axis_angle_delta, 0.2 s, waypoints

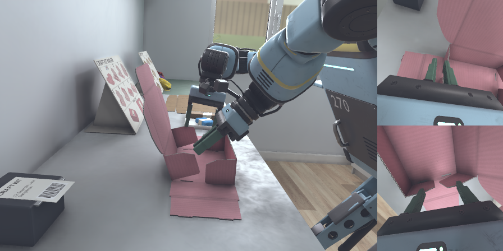R 507 -136 87, 14 -1 -99, 99 -3 14, 76. L 524 129 107, 70 -1 -71, -2 -100 0, 17. Base. Camera 573 792 343, -3 -96 -27, -100 1 6

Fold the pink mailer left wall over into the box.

right position: -0.2 0.0 -1.0; rotation: 0.05 1.00 0.00 2.6; gripper: 7.3
left position: -0.9 5.0 0.0; rotation: 0.00 1.00 0.04 7.6; gripper: 1.4
base: 0.0 0.0 0.0
